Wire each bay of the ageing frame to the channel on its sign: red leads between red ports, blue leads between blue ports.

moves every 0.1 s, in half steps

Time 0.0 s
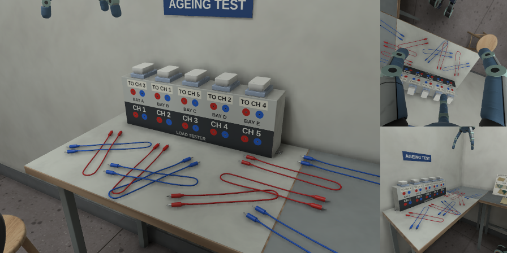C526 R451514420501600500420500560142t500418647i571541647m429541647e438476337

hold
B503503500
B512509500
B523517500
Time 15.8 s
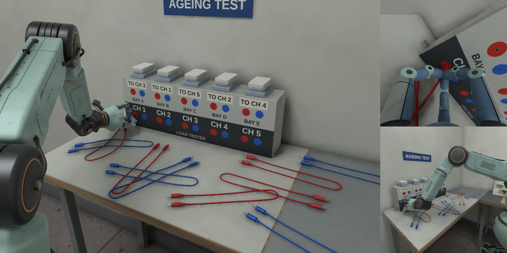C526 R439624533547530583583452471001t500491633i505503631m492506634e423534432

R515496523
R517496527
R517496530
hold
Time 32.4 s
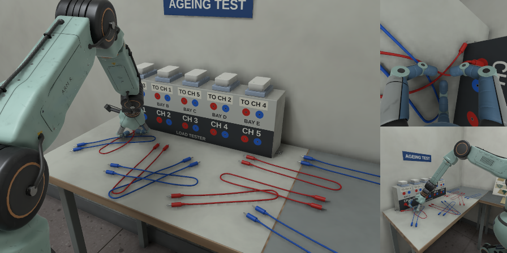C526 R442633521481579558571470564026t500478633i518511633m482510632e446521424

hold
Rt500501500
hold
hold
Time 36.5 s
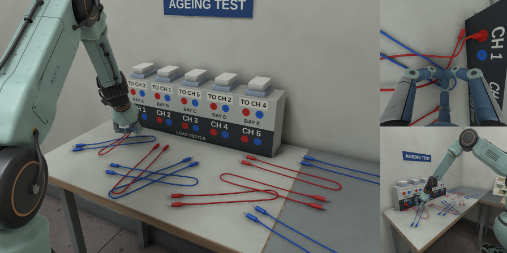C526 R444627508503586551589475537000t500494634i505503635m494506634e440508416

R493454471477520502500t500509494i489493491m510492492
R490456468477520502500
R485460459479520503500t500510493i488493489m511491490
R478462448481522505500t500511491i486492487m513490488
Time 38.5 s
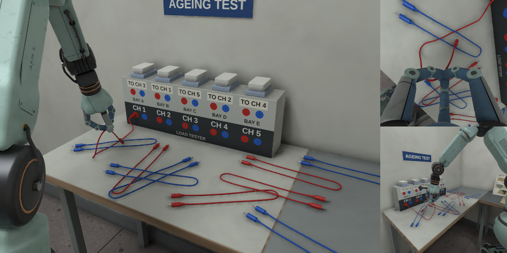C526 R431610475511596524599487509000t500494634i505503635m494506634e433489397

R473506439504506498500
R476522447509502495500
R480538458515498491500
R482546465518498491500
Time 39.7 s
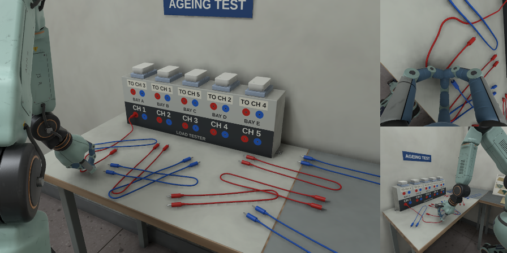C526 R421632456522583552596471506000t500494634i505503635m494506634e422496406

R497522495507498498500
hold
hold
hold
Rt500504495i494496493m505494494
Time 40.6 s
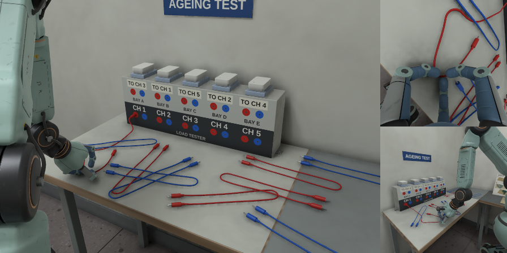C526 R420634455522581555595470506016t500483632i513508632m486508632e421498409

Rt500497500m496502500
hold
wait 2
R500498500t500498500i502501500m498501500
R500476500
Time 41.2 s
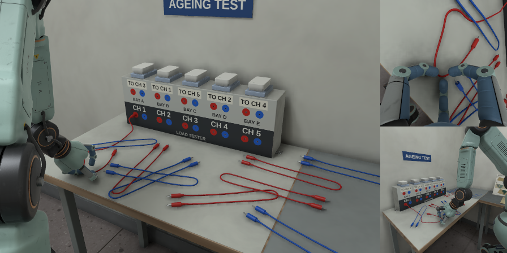C526 R420634455522581555595470506021t500481633i516509633m484509632e421498408

R500448503503500500500i502501500
R499424523510500500500
R499416546514500501500
R500430578512502502500
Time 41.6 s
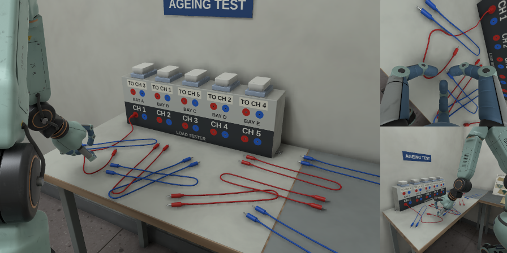C526 R420617462521577560596471503025t500479633i518510633m482510632e424489398

R502458601507504501500
R508502597501506498500
R512538580494506498500
R516556547491504498500
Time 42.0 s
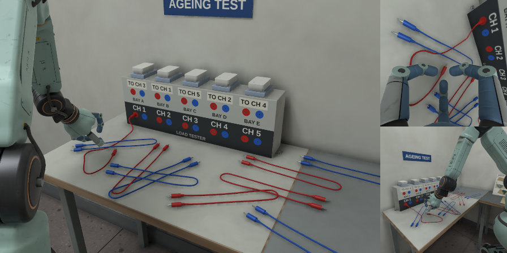C526 R422620481525578558595470500025t500479633i518510633m482510632e425494404

R520558519494502498500
R516536503
R506512499500500500500
hold
hold
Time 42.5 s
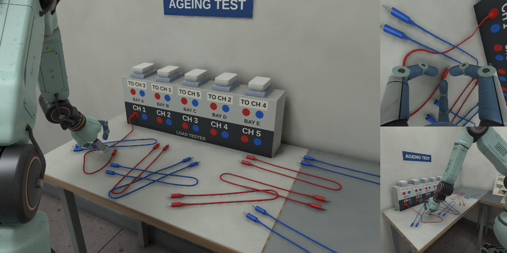C526 R425626482525579556595469500025t500479633i518510633m482510632e425499410

hold
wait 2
R511510499500486500500t500502499i498499499m501499499
R524518496500474500500t500504498i495497497m504497497
R527520496500470500500t500502499i498499499m502499499
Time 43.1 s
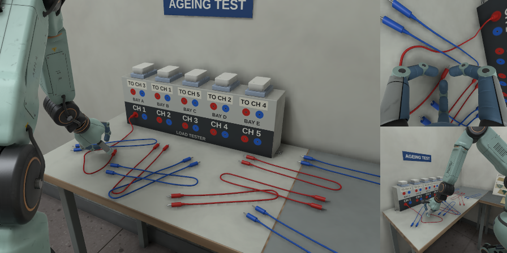C526 R427628482520579559595469509022t500481632i517509632m483509631e428500410

R527520496498468499500t500504498i494497497m506497497
R527522496498468499500t500507497i491495495m509495495
R524522496500470500500t500500501i499500500m501500500
R514524499500482500500t500497503i504503504m496503504
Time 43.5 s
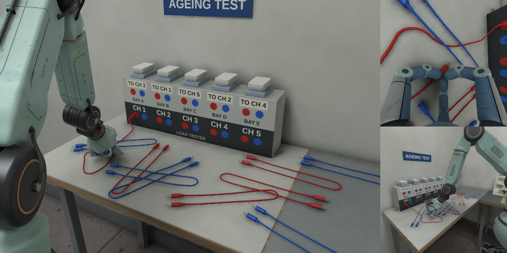C526 R432633481507579561590469531008t500486630i510506628m490506628e435502412

R506524499t500495503
R498518499500498500500m496502503
R498514499
Rt500496502i501500500m497500501
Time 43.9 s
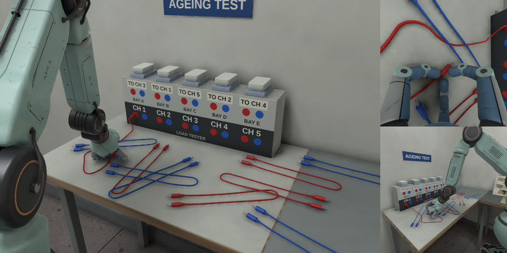C526 R433635481504579561589469533017t500485631i515509633m487509631e436504413

Rt500503502i495497499m502497501
hold
Rt500503502
Rt500504501i496497500m503496500
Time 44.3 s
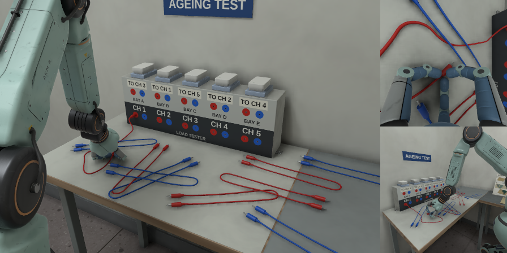C526 R432635481504579561589470534010t500487632i511507632m489509632e436504413

Rt500504501i496498501
R503512503501500498500t500504500i496498500m503496500
Rt500499500i501500500m503496500
Rt500502499i497498498m502498499
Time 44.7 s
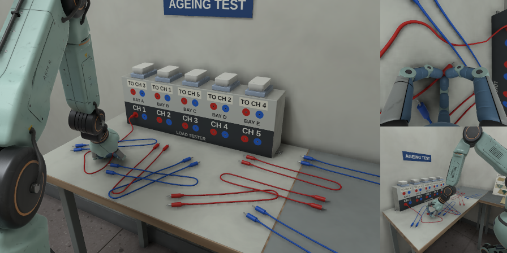C526 R433635480504579561589469533006t500489633i511506633m491506633e437504413

Rt500504498i495497497m503497497
hold
hold
R502494504t500504498m503496496
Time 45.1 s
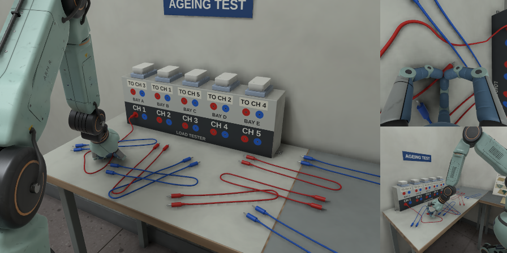C526 R433635481504579561589470533004t500490632i508505630m492507632e437504413

R502472504i496497498m504496496
R503440505505504497500t500505497i496497498m505495496
R509414508508508494500t500505497i496498498m506495495
R523400522510518490500t500506496m507495494
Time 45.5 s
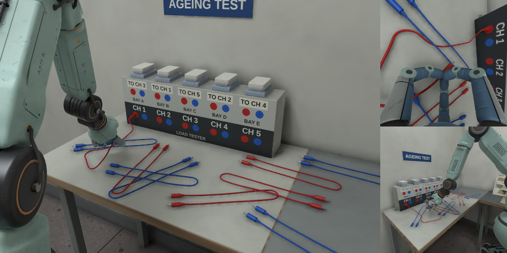C526 R435621483510576564590465528001t500491632i505503630m492506632e436496406

R538394539513528490500i495497497m508494494
R552400553512534492500t500507495i494497496m509493493
R562408567509540495500i494496496
R567428573504540501500t500508495i493496495m510493492
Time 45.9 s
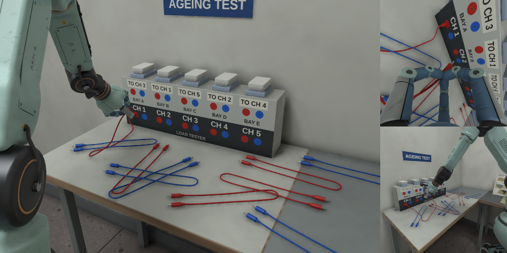C526 R447599495530570564592460501001t500491632i505503630m492506632e435490398

R567446579503538505500t500509494m511492491
R555476574502530507500i492495494
R545500565501522508500t500510493i491495493m512491490
R533512554501512506500i490494493m513491489
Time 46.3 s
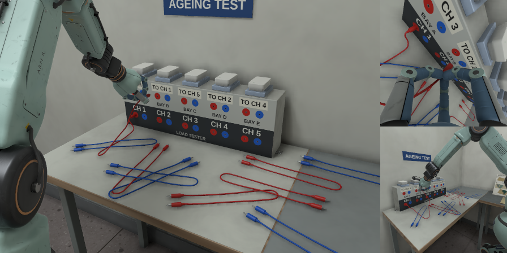C526 R459595510539572557592465482001t500491633i505503630m492506633e437495405

R522514536t500511492i490494492m514490488
R510508519m514491488
R503502505t500509494i492495494m512492491
hold
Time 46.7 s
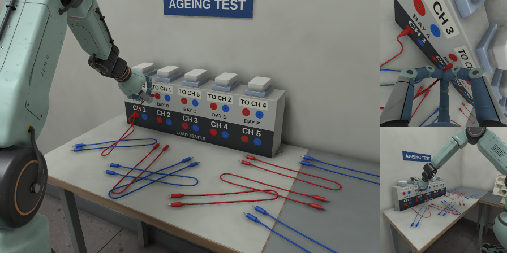C526 R462597514539572557592465481001t500491633i505503630m492506633e438499408

hold
Rt500510493m512492490
hold
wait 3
R498504506501496498500
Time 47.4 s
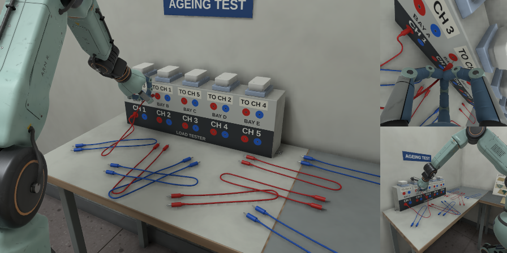C526 R462597514539572558592465482000t500491633i505503631m492506633e438499408

R495508512501492498500
R501510511
R508508506
R510508503
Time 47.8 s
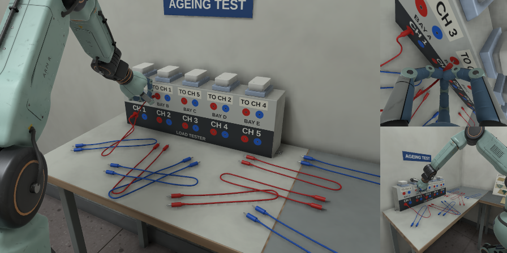C526 R462599516537571559592465484000t500491633i505503631m492506633e438500410

R510508503
R509506508
R507502511
hold
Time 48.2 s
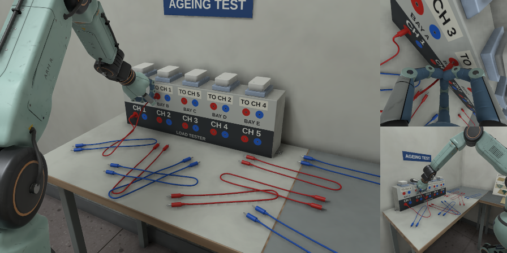C526 R463600517537572559592465484000t500491633i505503630m492506633e439502411

R503498503t500511492i490494492m513491488
Rt500512491i489493491m515490487
Rt500513490i487492489m516489485
hold
hold
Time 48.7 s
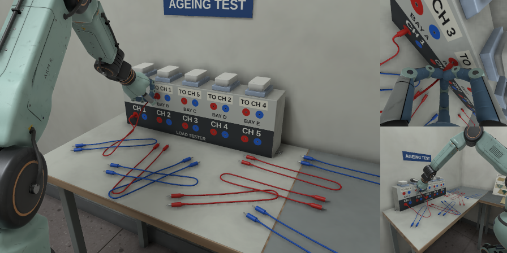C526 R464600517537572559592465484000t500491633i505503631m492506633e439502411

R505500504512500492500t500516487i484491485m520487481
R506502505524498486500i483490484m520487480
R503502505528496485500t500515488i485491486m519488482
R503498505530498483500t500513490i487492489m516489485
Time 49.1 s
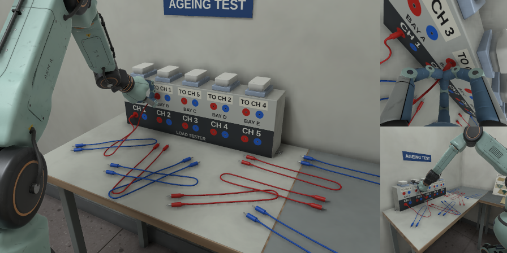C526 R464600518542557570589459480000t500491633i505503631m492506633e439502412

R505498507531498481500t500515489i486491487m518488483
R504500508530496483500t500516488i484490485m520487481
R505500509530496483500t500517486i483490483m521486479
R507498511528498485500
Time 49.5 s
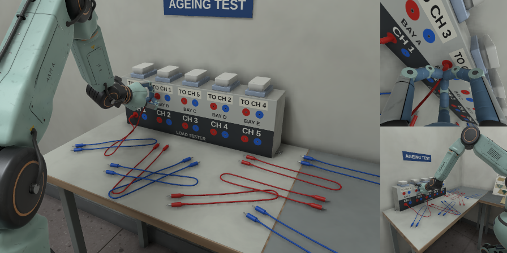C526 R464599518546535581584453473001t500491633i505503631m492507634e438506415

R507498514519500490500
R510498516
R512496517
R513496521501500498500
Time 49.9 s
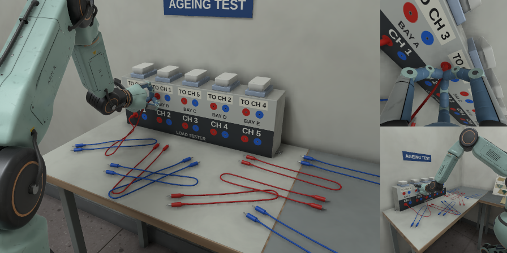C526 R465599519547530583583452471001t500491633i505503630m491506633e438509418

R517496527
R518496528
R518496528
Rt500517488i484490486m522487480
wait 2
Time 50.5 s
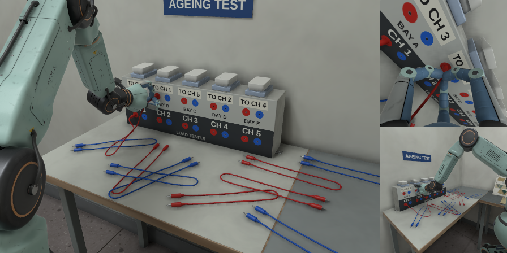C526 R465599520546530583583452471001t500490632i504503629m490506632e438509418

R508496509
R501496496
R499498494
hold
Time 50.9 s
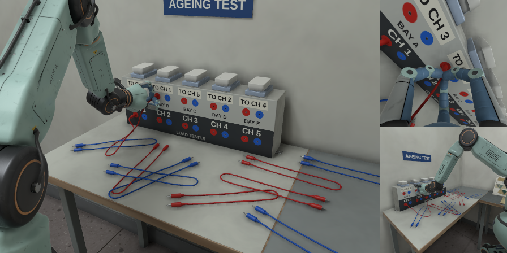C526 R465599519547530583583452471001t500491633i504503630m491506633e438509417

hold
hold
R501498498
hold
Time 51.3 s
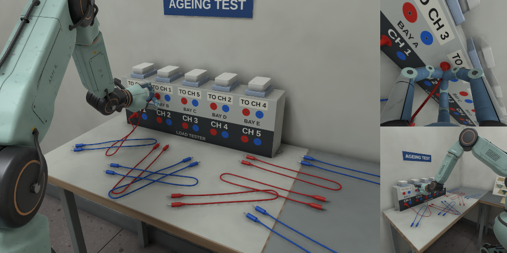C526 R465599519547529583583452470001t500491633i504503631m491506634e438509417

hold
R500498500t500515488i486491486m520488481
R500500500t500506493i496497494m510493490
Rt500495498i507504500m498501497
R498496496t500495499i508504502m497501499
R485486472t500487501i513508503m489505500
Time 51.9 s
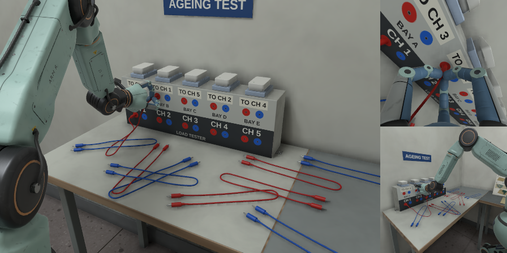C526 R465599519547529583583452470006t500488632i508505630m490506631e438508417

R469474446497498500500t500490501
R456468427485490496500t500494500i507504501m494503500
R447468420470478493500m498501500
R436482429454462490500
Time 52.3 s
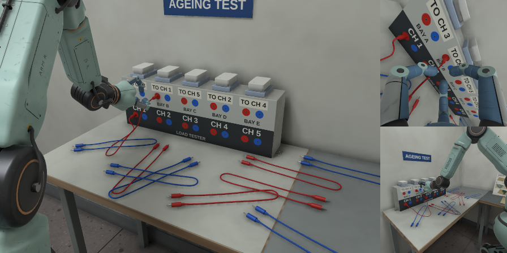C526 R455593505541537583583447483026t500478632i518511633m482510632e436496406

R431500445442446486500
R427514460440436484500
R426520467445430485500
R427526476449426489500
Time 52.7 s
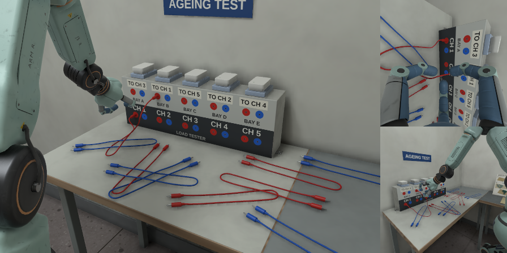C526 R439595495512567573571443541026t500479632i518511633m482510632e437487393

R428530480454422493500
R439530486464428496500
R448526491474436500500
R447528495476436504500
